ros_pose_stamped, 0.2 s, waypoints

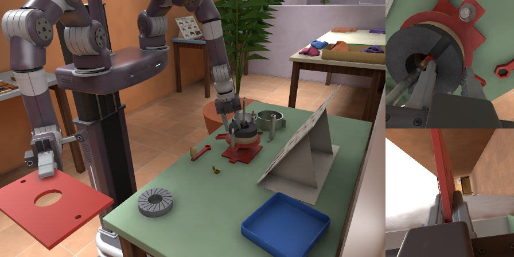R 297 -585 279, 79 -61 0, 0 -1 -100, 12. L 464 95 119, 19 7 -98, -90 -37 -21, 38. Base. Camera 804 -874 622, -43 79 -44, 89 46 -4
right_pose: {position: {x: 0.2965, y: -0.5846, z: 0.2793}, orientation: {x: -0.313, y: 0.632, z: -0.638, w: 0.308}}
right_gripper: {position: 0.0123}
left_pose: {position: {x: 0.4644, y: 0.0947, z: 0.1190}, orientation: {x: -0.826, y: 0.554, z: -0.060, w: 0.085}}
left_gripper: {position: 0.0380}
base: {forward: 0.0000, left: 0.0000, turn_left: 0.000}

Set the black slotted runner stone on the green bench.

right_pose: {position: {x: 0.2961, y: -0.5843, z: 0.2812}, orientation: {x: -0.311, y: 0.627, z: -0.644, w: 0.310}}
right_gripper: {position: 0.0003}
left_pose: {position: {x: 0.4610, y: 0.0928, z: 0.1510}, orientation: {x: -0.826, y: 0.553, z: -0.061, w: 0.088}}
left_gripper: {position: 0.0358}
base: {forward: 0.0004, left: -0.0007, turn_left: -0.001}
